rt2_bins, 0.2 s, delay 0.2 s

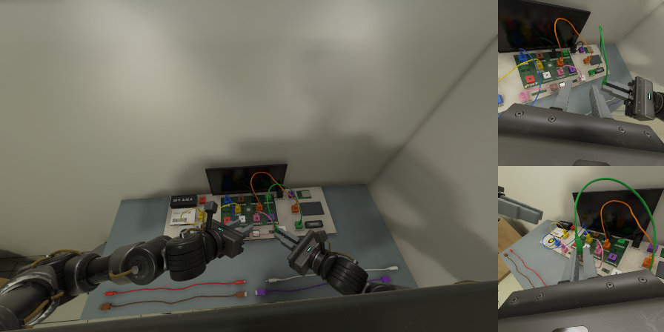R 338 -122 198, 70 61 -37, 65 -76 -2, 10. L 352 -9 253, 50 -58 -64, -56 -79 27, 34. Base. Head -5 52. Camera 124 -6 827, 61 -5 -79, -9 -100 0

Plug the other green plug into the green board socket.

0 128 128 128 128 128 128 255 127 119 128 123 141 114 177 128 128 128 128 128
